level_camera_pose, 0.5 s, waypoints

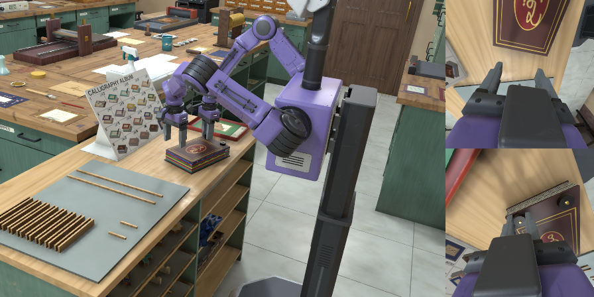R -5 751 1672, 0 100 0, 57 -1 -82, 25. L -126 690 1461, 4 100 3, 77 -1 -64, 71. Base. Camera 1614, 4 44 90, 100 -8 0
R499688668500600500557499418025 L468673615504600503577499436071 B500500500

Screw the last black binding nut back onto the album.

R499688668500600499577500436035
